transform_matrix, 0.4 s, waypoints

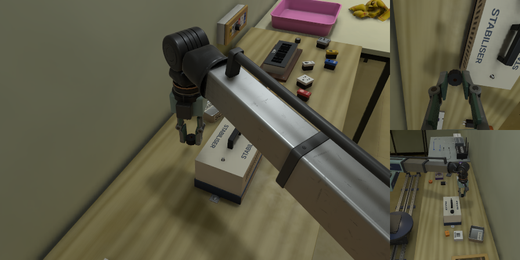R 757 -357 144, -1 0 -100, -97 -24 1, 25. Camera 488 101 639, 37 -65 -67, -88 -47 -3
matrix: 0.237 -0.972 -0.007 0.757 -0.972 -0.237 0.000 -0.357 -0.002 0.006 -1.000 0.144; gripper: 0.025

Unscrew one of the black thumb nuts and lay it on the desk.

matrix: -0.104 -0.995 -0.002 0.802 -0.995 0.104 -0.001 -0.356 0.001 0.001 -1.000 0.094; gripper: 0.000
